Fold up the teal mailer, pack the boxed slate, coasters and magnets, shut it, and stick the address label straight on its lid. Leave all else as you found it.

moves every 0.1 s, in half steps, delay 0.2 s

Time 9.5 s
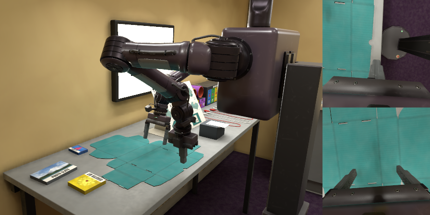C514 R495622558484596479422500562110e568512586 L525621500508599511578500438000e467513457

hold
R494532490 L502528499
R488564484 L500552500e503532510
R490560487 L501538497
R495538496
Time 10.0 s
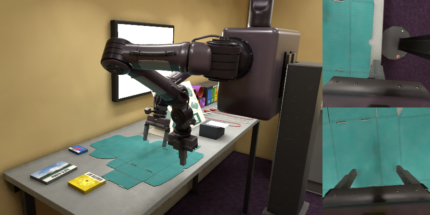C514 R494630556484596479422500562110e565517583 L525627500508599511578500438000e468516458

R503528498 L503500498
R505522497
R505516497
hold
R505516497502500499500
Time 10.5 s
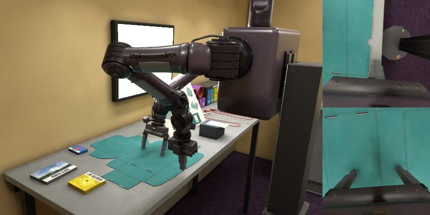C514 R492635556483596479422500562110e563522581 L525628500508599511578500438000e468517458

hold
hold
L500498500
L500502500
R505520497 L497518502e501522495
R505524497 L495536503e499542487
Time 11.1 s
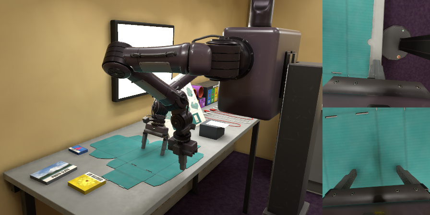C514 R492635556484597480422500562110e562522581 L525629500508599511578500438000e468517458

L495538503e502538492
L493530504e503524498
L487516510
L484504512
L484502512
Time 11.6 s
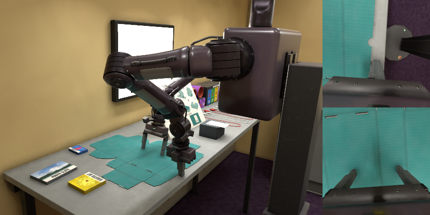C514 R492636556484597480422500562110e562522581 L524637501509599511578500438000e468525457

hold
L492494507
L491484508
L487468510
R505526497 L485456513
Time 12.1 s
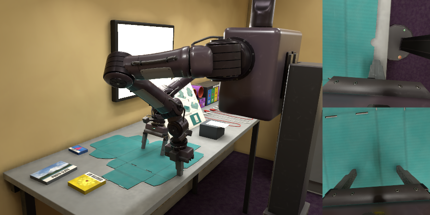C514 R492635556484597480422500562110e562522581 L522636502509599510578499438000e468524456

L474452524
L463452535e495458496
L451458544
L444472551
L437488555
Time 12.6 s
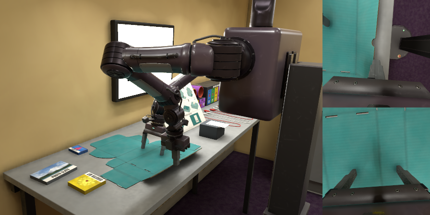C514 R492635556484597480422500563109e562522581 L517625505510599509578498438000e467517454

R509524492 L433504557
R509520492 L443522549
R510516494 L452526541e505504520
L464532530e506512519
L474538519e506520519
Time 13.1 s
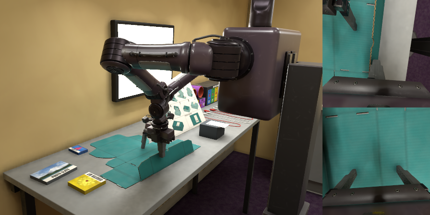C514 R492635556484597480422500563109e562522581 L503624518509599510578499438000e467514455

L482540513e506524515
L485542511
L486540508
R507516496
R507516496
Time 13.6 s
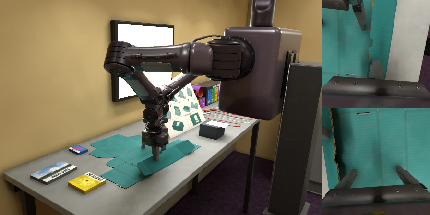C514 R492635556483596480422499563108e562522581 L498629522509599511578500438000e468517459

hold
hold
hold
hold
hold
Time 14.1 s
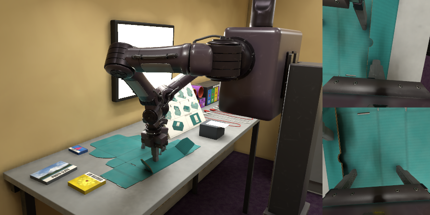C514 R492635556483596479422500562108e562522581 L497632522509599511578500438000e469518460

L497514499
hold
hold
L499510498
L507488492
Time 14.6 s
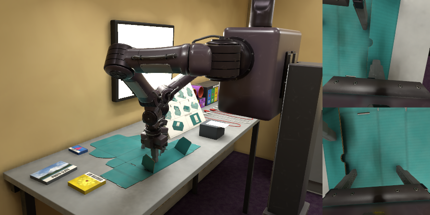C514 R492635556483596480422500562108e562522581 L497632522509599511578500438000e468518460

L520462482
L540452465
L557456451e492476477
L563480436e492488477
L554506425e492506470
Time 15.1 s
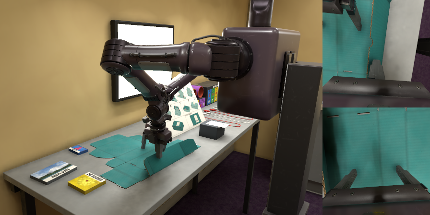C514 R492635556484596479422500562108e563522581 L503624517508599511579500438000e467515456

L533526417501500502500e489520453
L507536415505500509500e491542429
L473540428514500524500e494560402
L442540443519500537500e503564385
L431526461514500529500e512540392
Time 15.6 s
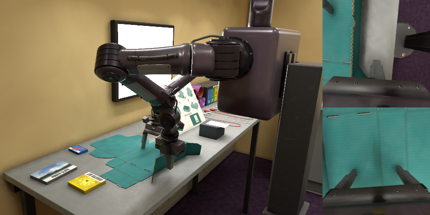C514 R492635556484596479422500562109e563522581 L509630495499599516578511438000e465522438

L431514477506500515500e511510418
L433506499
L439502514500500500500
L446498531495500496500
L456498544492500491500
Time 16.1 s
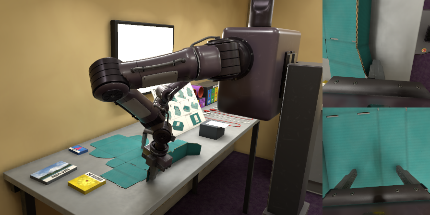C514 R492635556484597480422500562109e562522581 L492634490485596523575526440000e467526420

L468498553489500485500
L482500557486500483500
L498498561482500480500
L514498561481500479500e503502597
L531498558483500478500
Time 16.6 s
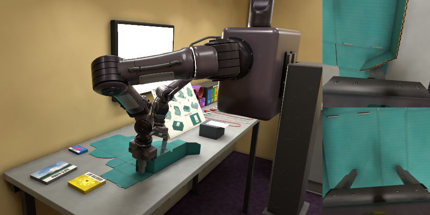C514 R492635556484597480422500562109e562522581 L483634502498599513578510438000e465525431

L542498550484500479500
L553500536489498485500
L559500522493500492500
L555500508498500497500
L544500500
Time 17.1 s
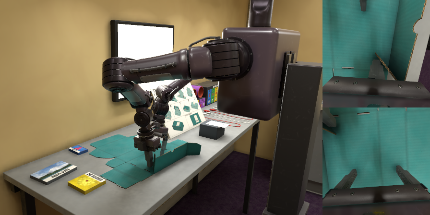C514 R492635556484597480422500562109e563522581 L493634516515599499578487438000e468528453

L526500497
L504500500
L472498516
L441494529501498502500e503486521
L424486532500482507500
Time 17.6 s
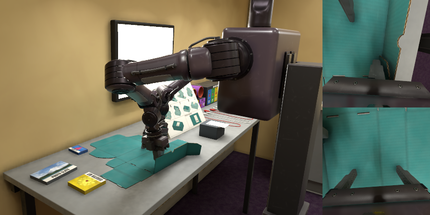C514 R492635556484597480422500562109e563522581 L500634517516599499577486438000e469529456

L420480525500462512500
L424476509497438515500
L427476493496420516500
L424482484496412514500
L419490480496410509500e496496489
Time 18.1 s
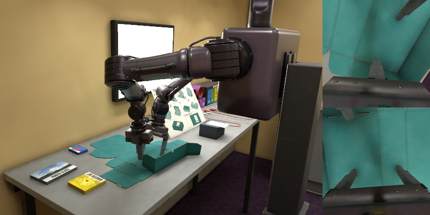C514 R492635556484596479422500562109e563522581 L479629523506600501595494471000e468526457

L414500475496410505500e497496488
L409504474499410503500e498508485
L407506470501408502500e499516487
L413504474500414500500e503514494
L449502483500448500500
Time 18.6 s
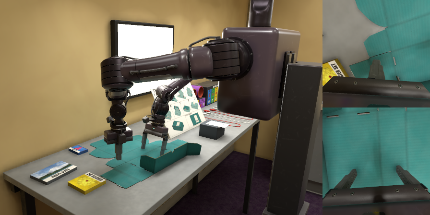C514 R492635556484597480422500562109e563522581 L452628515500600500578500562000e467528450

L487502494
L503500501
hold
L501502502
L500520504
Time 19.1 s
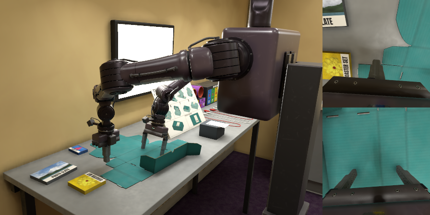C514 R492635556484597480422500562109e563522581 L445629513500600500562500578000e467529449

L501536509500502500500
L501538509
L505530509500502500500
L510516513
L515504514
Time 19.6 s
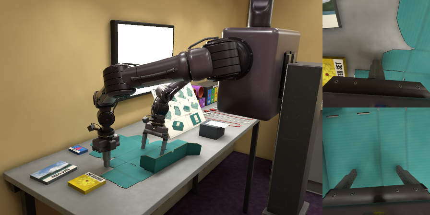C514 R492635556484597480422500562109e563522581 L445636515500600500563500578000e469532453

L513500511
hold
L511492507
L512482509
L514466513
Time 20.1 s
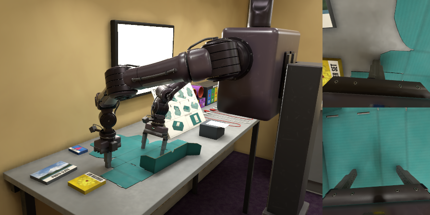C514 R492635556484597480422500562109e563522581 L446637516499600499563501578000e470533455

L519456517
L528450528
L537452541
L546462552e507484533
L553476560e512490541
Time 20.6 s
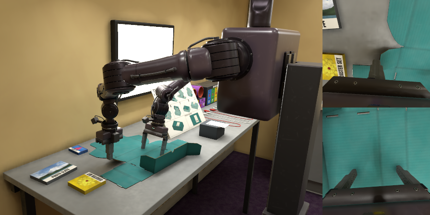C514 R492635556484597480422500562109e563522581 L448626519499600499563502578000e469530454

L556494562e518502547
L544500553
L540510546
L537522541
L531532533
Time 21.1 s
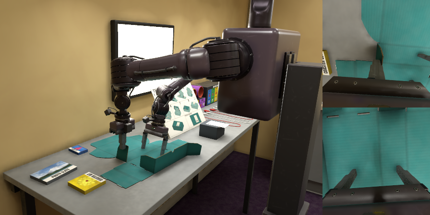C514 R492635556484596479422500562109e563522581 L460623534500600500563501577000e472528465

L522538527
L516540516
L510536510
L506520503
L502502499
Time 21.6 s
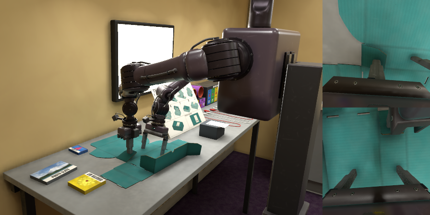C514 R492635556484596480422500562109e563522581 L467633542500600500563500577000e479534475

L496480493
L489460485
L483446478
L480438473
L483434475e478460473
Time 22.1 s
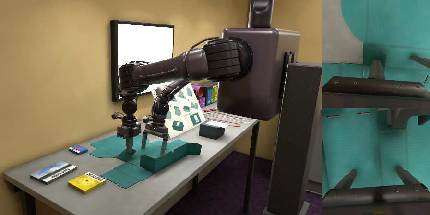C514 R492635556484596479422500562109e563522581 L465626540500600500563500577000e476531471

R507510496500498500488 L493434483502506499516e481452483
R510480497 L519462489506542499500e483452478
R514448496500498500465 L545494490511578498533e484468477
R513434499 L559506487513594499500e486484476
R520444498501500502460 L561506486513596499540e491488475
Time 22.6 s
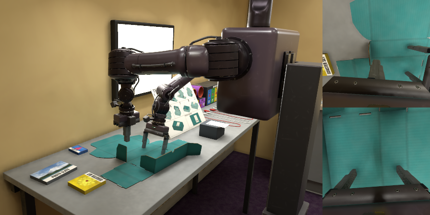C514 R493631556484597479421500562110e565518583 L467615536501600505584496554006e470520463

R524452498500500500460 L559510487513592499528
R530456499500500500460 L557516490513588499529
R545460497500500500460 L551534489513578499500
R565462493500500500460 L549550488516566500516
R584466486500500500472 L550560487519558501500e499526491
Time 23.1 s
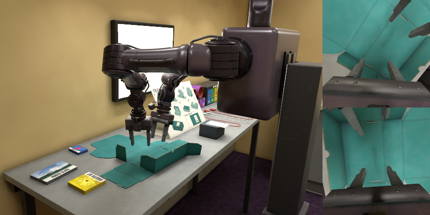C514 R500618556483596480422499562050e571511588 L481618533509599513597494478064e468518457

R597472484500500500478 L548560487517552502503e503526501
R602478481502500499500 L531550489512534500500e504524502
R601484479507500500495e573500518 L511536496504514500500
R595500473516502504500 L502528496
R591514466527504507500e534522508 L502522499
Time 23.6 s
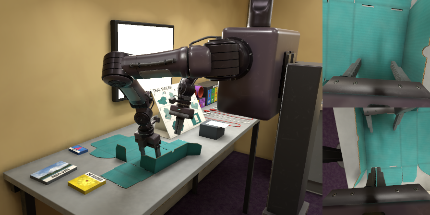C514 R524610552483597481422498562000e590504595 L492633530516597520578500437080e467524455

R587520459535504510500e499534503 L499512498
R578520460535504510500e471544498 L499512498
R544510477522504506500e472534495
Re489514497
hold
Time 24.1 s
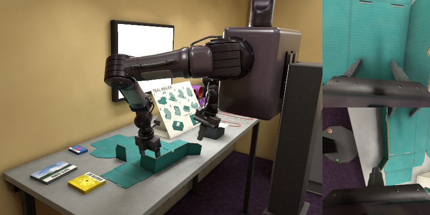C514 R548614543475596508425475561000e597512597 L492636530516597520577500436080e468526456

hold
R500500500
hold
R498524501e508524502
R494568506e516558500
R494590513e517562497
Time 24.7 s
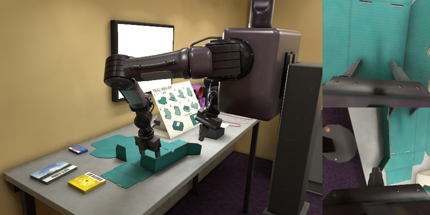C514 R548614543475596509425474561000e596516597 L492636530516597520577500436080e468526456

R497584523e527550498
R494558538e539530500
R489526557e541502504
R477504560e521484504
R461498552496500498500
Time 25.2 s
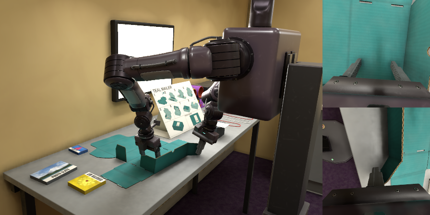C514 R547633548475596510425475562000e602527597 L492636530516597520577500436080e468526456

R447500540492500491500
R441500525489500485500
R437498506485500481500
R437498490483500478500
R443498473483500478500
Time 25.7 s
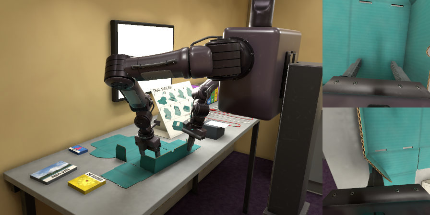C514 R535634561481598504424482562000e598524596 L492636530516597520577500436080e468526456

R449498455481500479500e415508468
R463498443484500479500e423508466
R478498437489500485500e444512470
R492500438493500492500e467510479
R505500449
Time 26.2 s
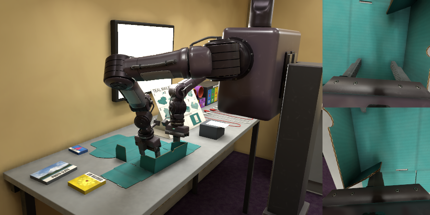C514 R521634553502599487423509563000e576526589 L492636530516597520577500437080e468526456

R510500465
R507500484
R490498510
R467496540501500502500
R454492561504510502500
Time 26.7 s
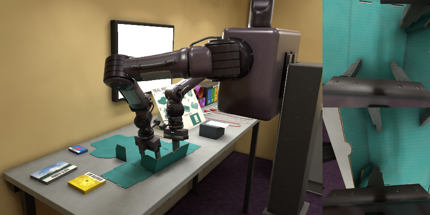C514 R521634541505599485423514563000e571528586 L492636530517597520577500437080e468526456

R456484572508528502500
R468478576514550501500
R485474573518572499500e512490509
R494478575515586498500e515494510
R500486581512590497500
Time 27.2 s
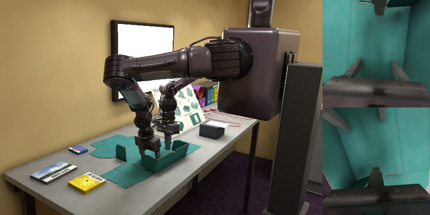C514 R511631557501600490438509578000e571527586 L492636530517597520577500437080e468526456

R506496587508590498500
R510502594504590500500e517504509
R510506598502590499500e515504505
R507506597500592500500e510514501
R509506571500570500500e502512499
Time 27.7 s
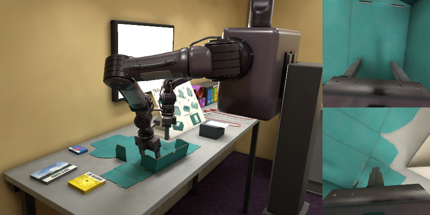C514 R511628580500600500519500598000e577526589 L492636530517597520577500437080e468526456

R506502534500532500500e499504498
hold
hold
hold
hold
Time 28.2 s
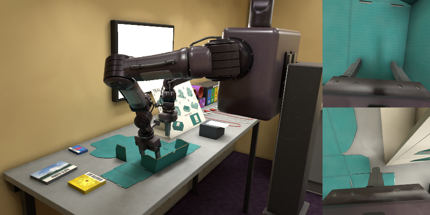C514 R512629596500600500564500577000e579528590 L492636530516597520577500437080e468526456

R496520498
R494540497
R495542496
R494530494
R493516488
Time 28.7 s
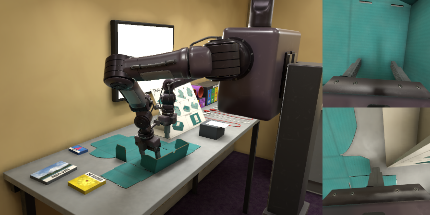C514 R511633596500600500564500577000e577531588 L492636530516597520577500437080e468526456

R487504482
R486506480
R489504485
R490496487
R491486489
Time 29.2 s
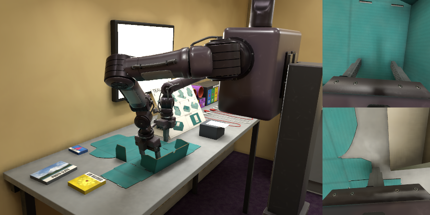C514 R510637594500600501564499577000e574533586 L492636530516597519577500437080e468526456

R489468485
R488454479
R479450468
R471452457
R461462444
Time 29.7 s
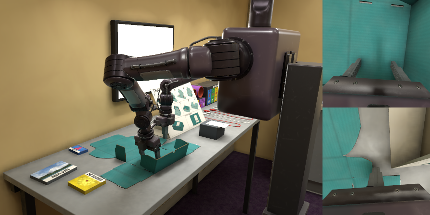C514 R508631593501600501564499577000e575530587 L492636530516597519578500437080e468526456

R455476438
R450492429e454498471
R455500443
R460510451
R466524457
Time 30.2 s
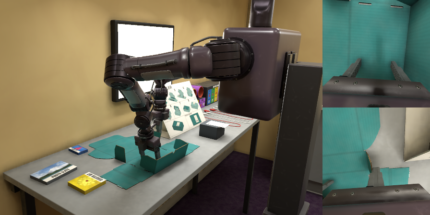C514 R499622581500600500563500577000e567527584 L492636530516597520577500437081e468526456

R473534465
R481538474
R487538482501500502500
R493534488
R496522493
